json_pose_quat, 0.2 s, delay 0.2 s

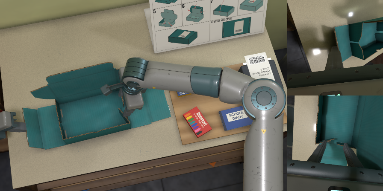R 648 -35 76, 1 18 -98, 100 0 1, 61. L 646 292 36, 2 -51 -86, -3 -86 51, 0. Base. Camera 255 -6 1324, 31 -7 -95, -22 -97 0
{"right": {"position": [0.648, -0.035, 0.076], "rotation": [0.061, -0.704, -0.705, -0.065], "gripper": 0.061}, "left": {"position": [0.646, 0.292, 0.036], "rotation": [0.264, 0.964, -0.011, 0.012], "gripper": 0.000}, "base": [0.000, 0.000, 0.000]}

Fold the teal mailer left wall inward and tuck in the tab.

{"right": {"position": [0.648, -0.035, 0.065], "rotation": [0.061, -0.704, -0.705, -0.061]}, "left": {"position": [0.647, 0.261, 0.070], "rotation": [0.277, 0.951, -0.122, 0.068]}}
